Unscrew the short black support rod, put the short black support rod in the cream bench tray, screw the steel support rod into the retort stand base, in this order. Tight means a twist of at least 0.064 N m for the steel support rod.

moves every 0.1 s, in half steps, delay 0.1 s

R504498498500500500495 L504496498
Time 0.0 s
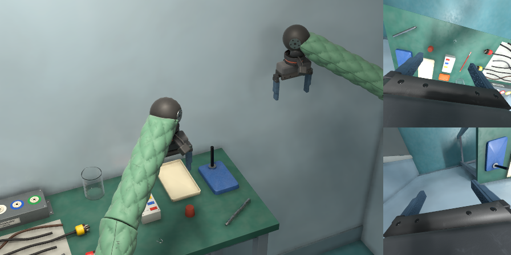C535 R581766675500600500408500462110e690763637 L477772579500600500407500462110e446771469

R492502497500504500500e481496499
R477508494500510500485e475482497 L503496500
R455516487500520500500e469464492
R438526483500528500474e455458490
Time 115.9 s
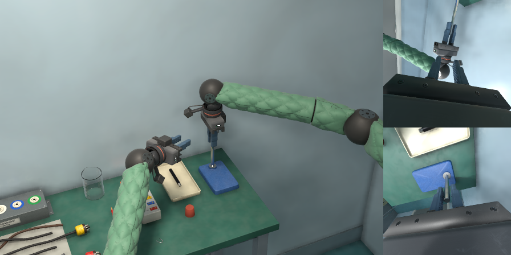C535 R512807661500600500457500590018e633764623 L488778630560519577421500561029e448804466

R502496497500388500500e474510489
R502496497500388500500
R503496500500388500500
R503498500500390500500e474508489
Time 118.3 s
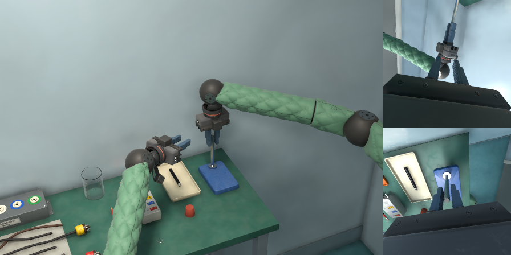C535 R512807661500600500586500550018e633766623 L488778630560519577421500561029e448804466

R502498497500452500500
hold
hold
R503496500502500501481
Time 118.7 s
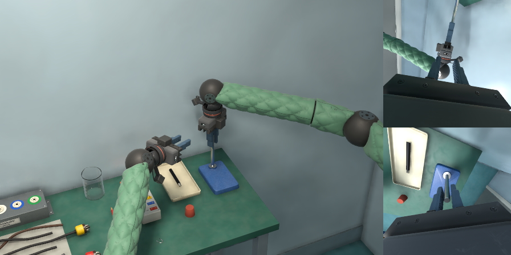C535 R512807661500600500558500581018e633766623 L488778630560519577421500561029e448804466

hold
hold
hold
R504496498500520500500
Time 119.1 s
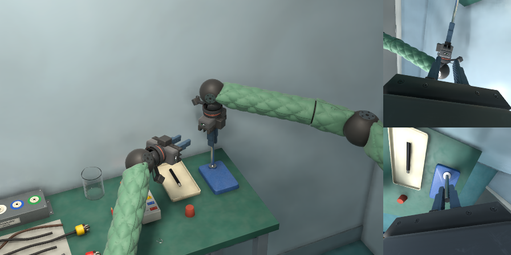C535 R512807661500600500558500581011e633766623 L488778630560519577421500561029e448804466

R504496498500562500500e477504488
R504496498500596500500
R504496498500608500500e479504488
R504496498500610500500
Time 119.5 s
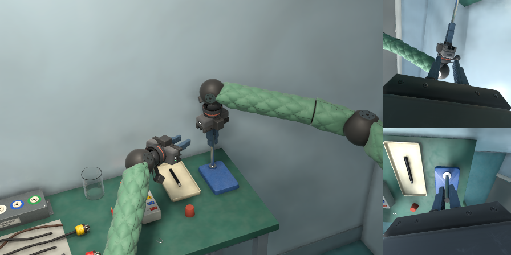C535 R512807661500600500589500545011e633766623 L488778630560519577421500561029e448804466

R504496498500612500500
R504496498499612502500e478508489
R504496498499612502500
R504496498500610500500e475502487
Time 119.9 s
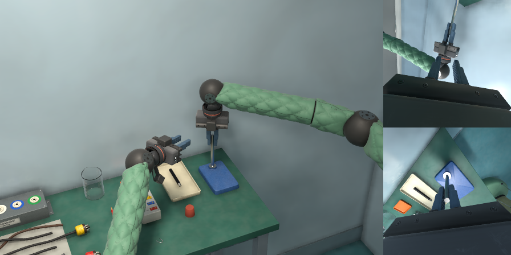C535 R512807661500600500597500476011e633766623 L488778630560519577421500561029e448804466

R504498498500612500500
R504496498499612502500
R504496498499614502500e475508490
R504496498502612501500
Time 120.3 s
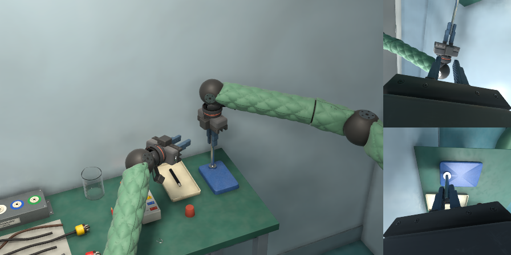C535 R512807661500600500552500414011e633766623 L488778630560519577421500561029e448804466

R504496498502612501500
R504496498500610503500e479508492
R504496498500612503500
R504496498502612501500e478506489
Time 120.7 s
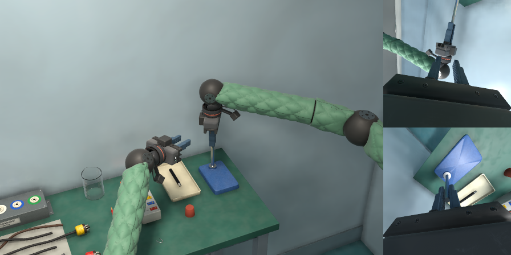C535 R512807661500600500474500403011e633766623 L488778630560519577421500561029e448804466

R504496498500612500500
R504496498500612500500e479508488
R504496498500610500500
R504496498500612500500e479506488
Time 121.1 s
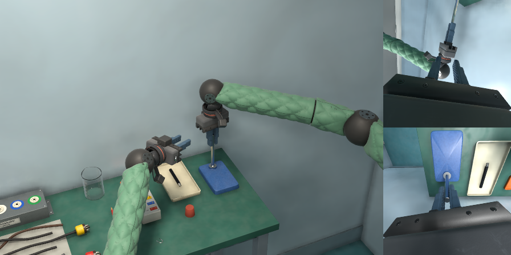C535 R512807661500600500413500451011e633765623 L488778630560519577421500561029e448804466

R504496498502610501500
R504496498502610501500e481504489
R504496498500610500500
R502496497500610500500e478506487
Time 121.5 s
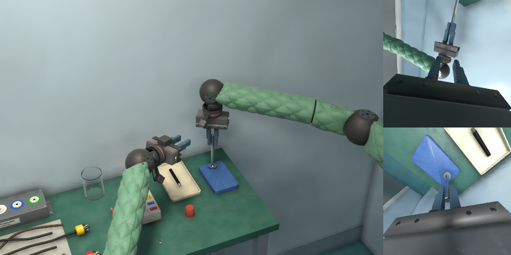C535 R512807661500600500404500529011e634765623 L488778630560519577421500561029e448804466

R502496497502614501500
R502496497502612501500e477502488
R504496498500614500500
R504496498502592501500
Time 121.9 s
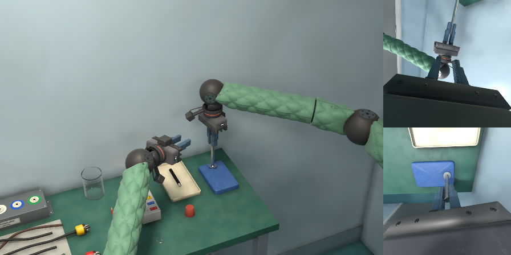C535 R512807661500600500453500588011e634765623 L488778630560519577421500561029e448804466

R504496498502548501500
hold
hold
R502496497500500500510
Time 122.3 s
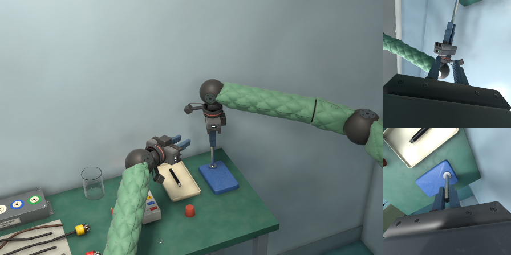C535 R512807661500600500494500600011e634765623 L488778630560519577421500561029e448804466

R502496497500500500507
hold
hold
R503498500502494501500
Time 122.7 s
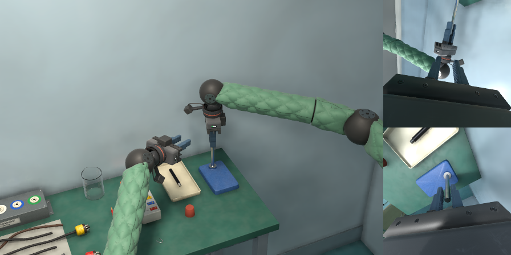C535 R512807661500600500494500600018e633765623 L488778630560519577421500561029e448804466

R503498500500460500500e479506488
R503498500500418500500
R503496500500396500500
R504496498500390500500e478510489
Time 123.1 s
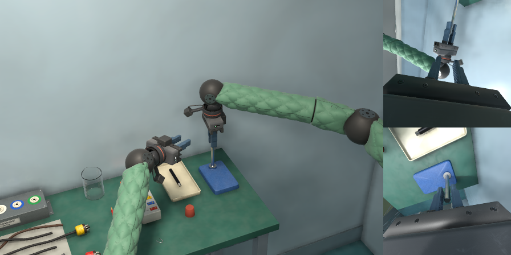C535 R512807661500600500466500594018e634764623 L488778630560519577421500561029e448804466

R504496498500390500500
R504496498500386500500
R504498498500388500500e478508489
R503498500500388500500
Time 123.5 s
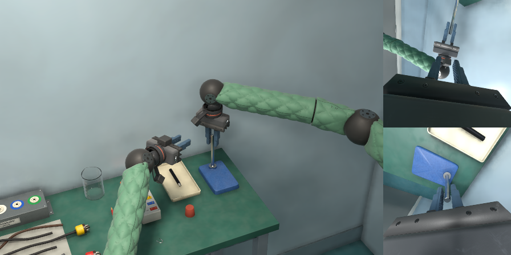C535 R512807661500600500409500542018e634765623 L488778630560519577421500561029e448804466

R503496500500390500500
R502496497500386500500e474512489
R504496498500390500500
R504496498500388500500
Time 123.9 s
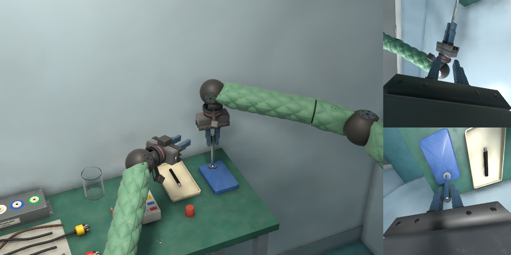C535 R512807661500600500407500464018e634765623 L488778630560519577421500561029e448804466

R503498500500390500500e475506487
R503498500503388500500
R503494500503390500500
R502496497500388500500e474508489
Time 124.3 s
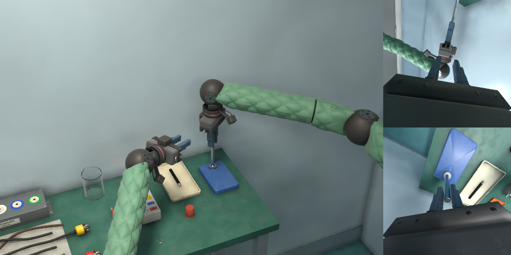C535 R512807661500600500460500408018e634765623 L488778630560519577421500561029e448804466

R502496497500388500500
R504496498500388500500
R504498498500388500500e478512489
R503498500500390500500
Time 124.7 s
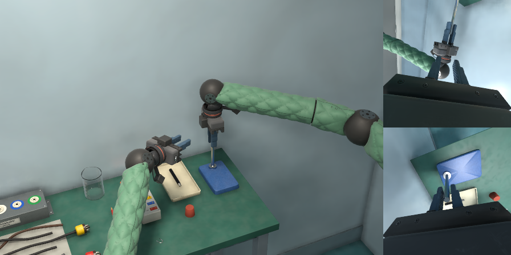C535 R512807661500600500539500408018e634766623 L488778630560519577421500561029e448804466

R503496500503388500500
R504498498503388500500e478508489
R504496498500388500500
R504494498500392500500
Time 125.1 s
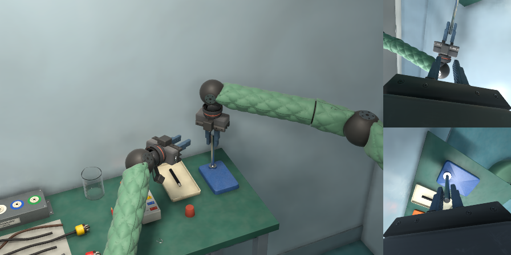C535 R512807661500600501593500465018e634766623 L488778630560519577421500561029e448804466

R502498497500390500500e477508488
R501496498500388500500
R503494500500388500500
R504498498500396500500e478508489
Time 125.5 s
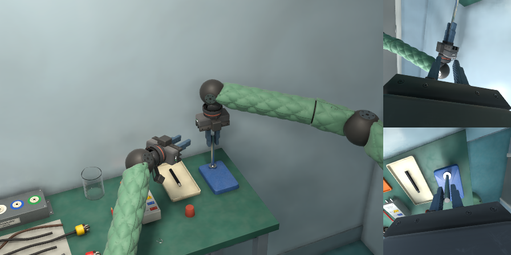C535 R512807661500600500591500542018e633766623 L488778630560519577421500561029e448804466

R504498498500428500500
R503494500502470501500
hold
R504498498500500500481
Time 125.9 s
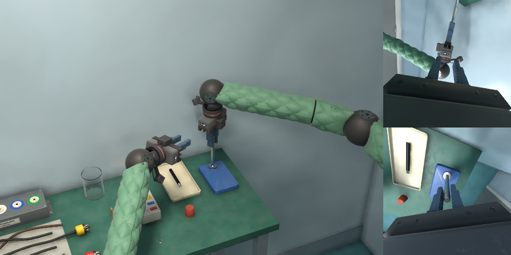C535 R512807661500600500559500581018e633766623 L488778630560519577421500561029e448804466

hold
hold
hold
R503496500500506500500
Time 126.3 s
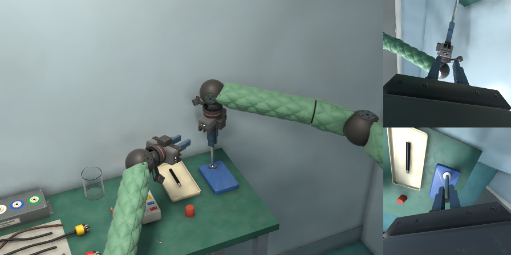C535 R512807661500600500558500581011e634766623 L488778630560519577421500561029e448804466

R503496500500540500500
R503496500500582500500
R503496500500604500500e475504487
R503496500500612500500
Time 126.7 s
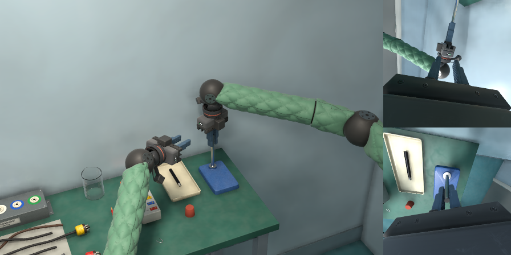C535 R512807661500600500578500562011e633767623 L488778630560519577421500561029e448804466

R503496500500614500500
R503496500502614501500e478506489
R503496500502614501500
R503496500500612500500
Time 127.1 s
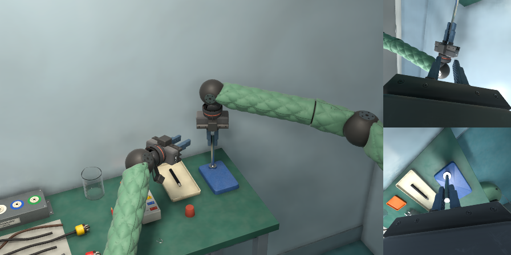C535 R512807661500600500599500487011e633766623 L488778630560519577421500561029e448804466

R504496498500612500500e477504488
R504496498502614501500
R504496498502612501500
R504496498500610500500e479506488
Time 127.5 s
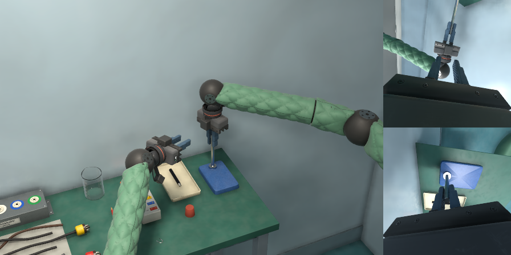C535 R512807661500600500559500419011e633766623 L488778630560519577421500561029e448804466

R504496498499612502500
R504496498502612501500
R504496498500610500500e477508488
R502496497500610503500
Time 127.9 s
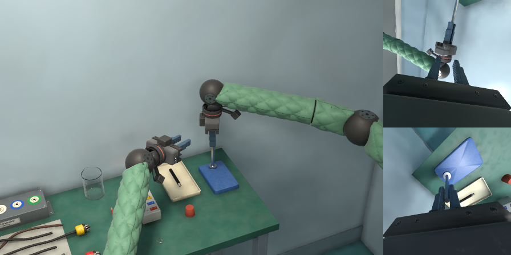C535 R512807661500600500484500401011e633766623 L488778630560519577421500561029e448804466

R502496497502610501500
R502496497500612500500e478508487
R502496497499612502500
R502496497500612500500e478504487
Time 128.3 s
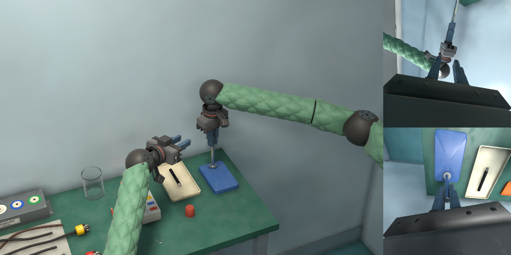C535 R512808661500600500418500443011e633766623 L488778630560519577421500561029e448804466

R502496497500612500500
R502496497502612501500
R502496497502612501500e478506489
R502496497499610502500
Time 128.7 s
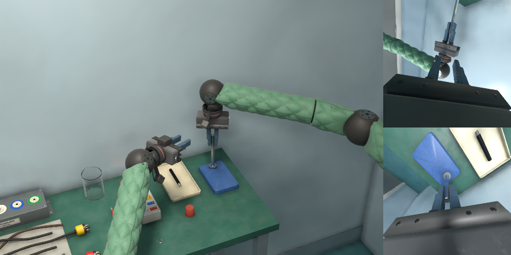C535 R512808661500600500402500520011e633766623 L488778630560519577421500561029e448804466

R502496497500612503500e477502491
R502496497502612501500
R502496497500610500500
R502496497499608502500e478508489
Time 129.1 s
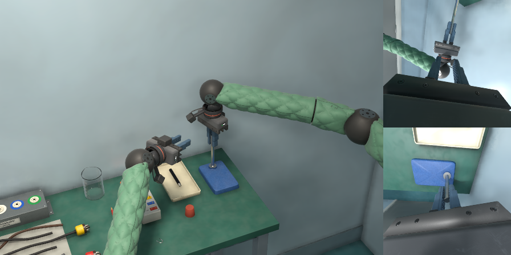C535 R512808661500600500445500583011e634764623 L488778630560519577421500561029e448804466

R502496497500572503500
R502496497502530501500
hold
hold
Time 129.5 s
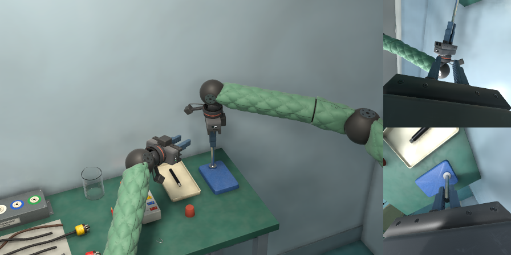C535 R512808661500600500494500600011e634764623 L488778630560519577421500561029e448804466

R502496497500498500510
R502496497500498500508
hold
hold
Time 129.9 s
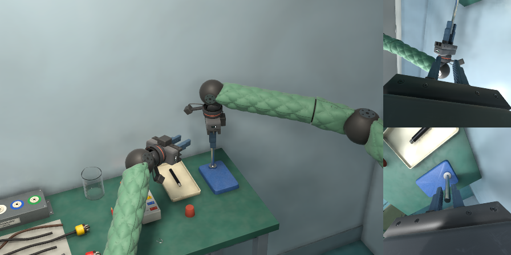C535 R512808661500600500494500600021e634764623 L488778630560519577421500561029e448804466

R504496501502496501500
R504496501502460501500
R503496500500418500500
R501498498500394500500e474512489
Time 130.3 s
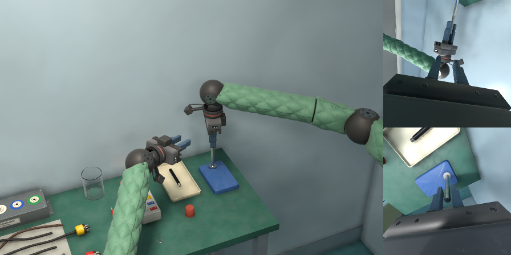C535 R512807661500600501483499599019e634764623 L488778630560519577421500561029e448804466

R502498497500388500500
R504496498500390500500
R504496498500388500500e474508489
R503496500500390500500
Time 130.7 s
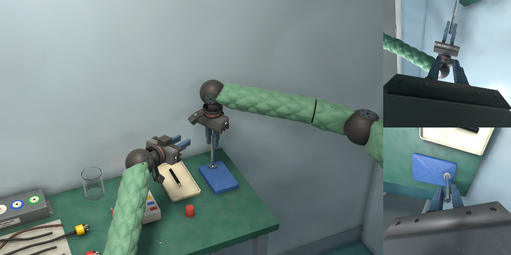C535 R512807661499600500419499559019e634766623 L488778630560519577421500561029e448804466

R503496500501388498500
R504496498500390500500e475510490
R504498498500390500500
R504496498500386500500
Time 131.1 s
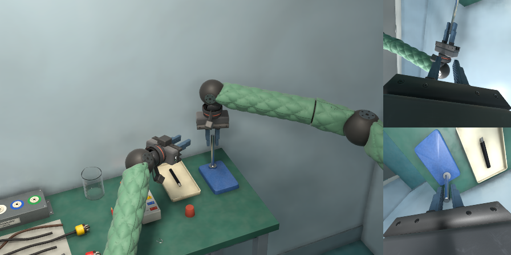C535 R512808661500600500401500484019e634765623 L488778630560519577421500561029e448804466

R502498497500390500500e477510488
R503496500501390498500
R503496500503390500500
R502498497500388500500e475508487
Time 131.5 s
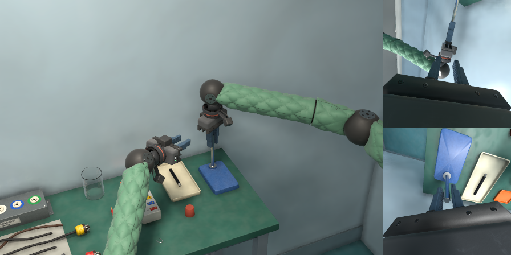C535 R512807661500600500443500418019e634765623 L488778630560519577421500561029e448804466

R504496498500388500500
R503494500500390500500
R504496498500388500500e475510490
R504498498500386500500
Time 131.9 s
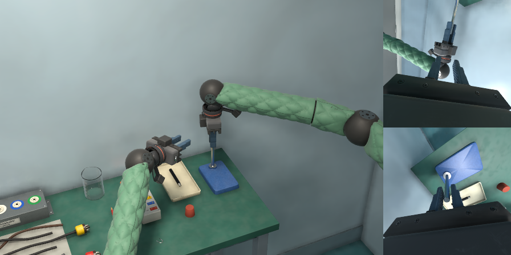C535 R512807661500600500519500402019e633766623 L488778630560519577421500561029e448804466

R503496500502390501500
R503498500502388501500e478508489
R504496498500390500500
R504494498501388498500
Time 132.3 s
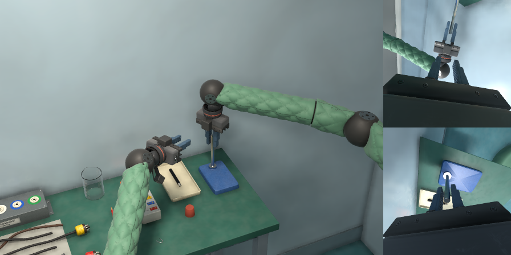C535 R512808661499600500584501446019e634766623 L488778630560519577421500561029e448804466

R502498497501388498500e478508487
R501496498502390501500
R503496500500390500500
R506498499500390500500e475508490
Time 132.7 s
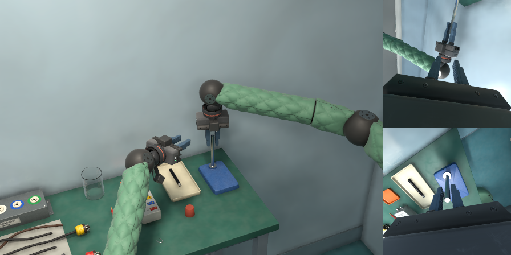C535 R512807661500600500597500523019e633766623 L488778630560519577421500561029e448804466

R504496498500392500500
R503494500500428500500
R502498497500470500500
hold
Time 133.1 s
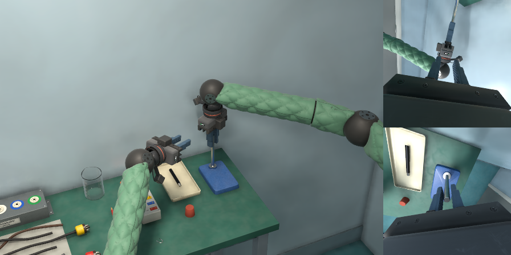C535 R512807661500600500560500580019e633766623 L488778630560519577421500561029e448804466

R504496498500500500480
R503496500
hold
hold
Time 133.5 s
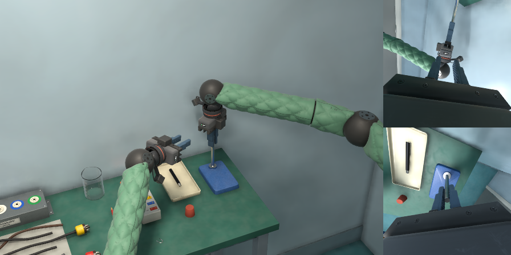C535 R512807661500600500558500581011e633766623 L488778630560519577421500561029e448804466

R503496500502506501500
R503498500502540501500
R503498500500582503500e477502491
R503498500500606503500
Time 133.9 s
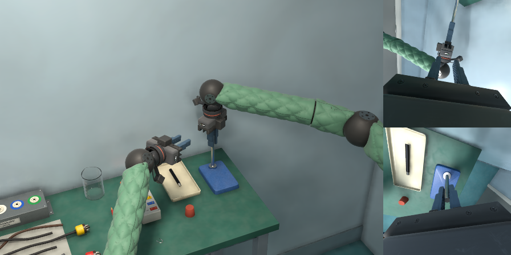C535 R512807661500600500567500574011e633767623 L488778630560519577421500561029e448804466

R503498500502612501500
R503498500500612500500
R503498500502612501500e475506490
R503498500502612501500
